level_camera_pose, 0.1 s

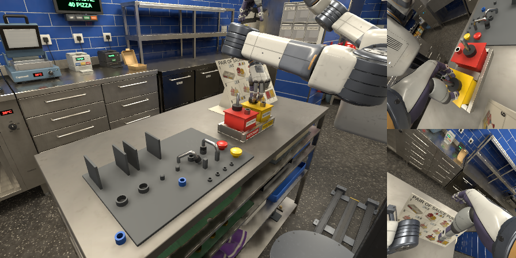R 265 -24 1086, 0 100 0, -66 0 75, 96, tips 15 -12 123, 21 106 124, 4 106 125, -13 107 122, -28 104 102. L 266 289 881, 0 100 0, -9 0 100, 36, tips 14 -21 124, 24 -72 125, 6 -71 125, -10 -42 56, -22 -42 51. Base. Camera 421, 0 45 89, 100 0 0
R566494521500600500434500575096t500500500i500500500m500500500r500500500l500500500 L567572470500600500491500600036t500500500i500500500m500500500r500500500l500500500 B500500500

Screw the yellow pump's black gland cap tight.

L566572470500600500480500598043t501504500i500494500m500494500
